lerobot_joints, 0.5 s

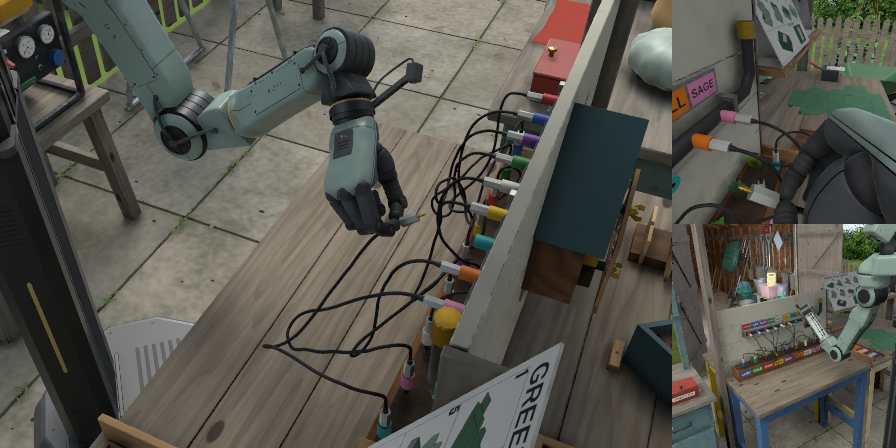R joints 38 21 110 -42 -97 88, 463 -482 282, 39 -41 -83, -68 -73 4, 0, tips 20 44 129, 25 62 131, 9 52 85, -14 49 76. Torso joints 764. Base. Camera 163 -1175 980, 21 70 -68, 96 -29 0
{"j1.pos": 38.2, "j2.pos": 21.0, "j3.pos": 109.6, "j4.pos": -41.8, "j5.pos": -96.6, "j6.pos": 87.6, "grip.pos": 0, "thumb_x.pos": 20.2, "thumb_y.pos": 43.7, "thumb_z.pos": 129.1, "index_x.pos": 25.1, "index_y.pos": 62.3, "index_z.pos": 130.9, "middle_x.pos": 8.5, "middle_y.pos": 52.2, "middle_z.pos": 85.3, "ring_x.pos": -13.7, "ring_y.pos": 48.5, "ring_z.pos": 75.6, "t1.pos": 764.2, "forward.pos": 0.0, "left.pos": 0.0, "turn_left.pos": 0.0}

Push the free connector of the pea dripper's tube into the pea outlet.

{"j1.pos": 38.6, "j2.pos": 39.0, "j3.pos": 83.7, "j4.pos": -40.5, "j5.pos": -108.8, "j6.pos": 86.4, "grip.pos": 0, "thumb_x.pos": 22.5, "thumb_y.pos": 49.4, "thumb_z.pos": 126.4, "index_x.pos": 25.9, "index_y.pos": 57.5, "index_z.pos": 128.0, "middle_x.pos": 8.5, "middle_y.pos": 52.2, "middle_z.pos": 85.5, "ring_x.pos": -13.7, "ring_y.pos": 48.5, "ring_z.pos": 75.7, "t1.pos": 764.2, "forward.pos": 0.0, "left.pos": 0.0, "turn_left.pos": 0.0}
